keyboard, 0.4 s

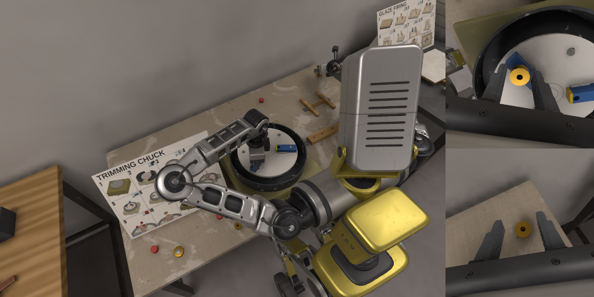R 451 848 1120, -14 64 75, 98 -1 19, 48. L 35 711 456, 0 100 0, -2 0 100, 37. Base. Camera 895, -10 80 59, 99 12 0

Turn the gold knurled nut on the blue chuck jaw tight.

L> x37
